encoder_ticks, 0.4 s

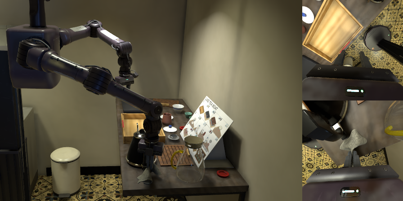R joints 77 27 -113 53 -59 7 -129, 577 -261 929, 0 0 -100, 94 -35 0, 4. L joints 108 46 -118 105 -72 8 -86, 475 225 1116, 0 0 -100, -80 -60 0, 46. Torso joints 927. Base. Camera 387 -1444 1640, 14 94 -31, 99 -13 6
2920,2360,765,2655,1374,2126,575,4,3272,2572,704,3238,1227,2136,1071,46,927,0,0,2048

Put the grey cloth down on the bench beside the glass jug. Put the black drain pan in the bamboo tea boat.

2863,2257,729,2454,1407,2200,519,6,3271,2571,704,3236,1228,2136,1069,46,927,0,0,2048
